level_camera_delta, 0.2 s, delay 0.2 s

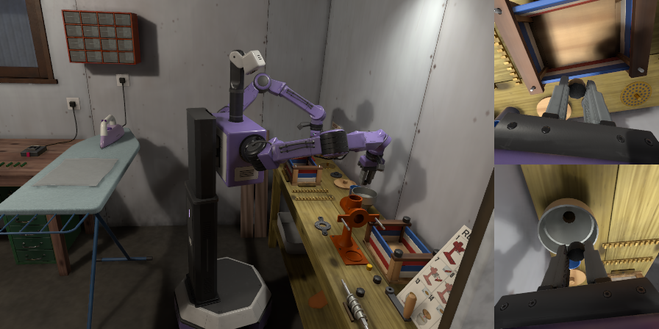R 552 600 1333, -4 98 21, -98 0 -19, 25. L 390 597 1709, 1 100 0, 28 0 96, 25. Base. Camera 760, 1 38 93, 100 -4 0

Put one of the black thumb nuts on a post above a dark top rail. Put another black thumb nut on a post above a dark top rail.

R449501604500458500475 L448498584500489501475 B500500500
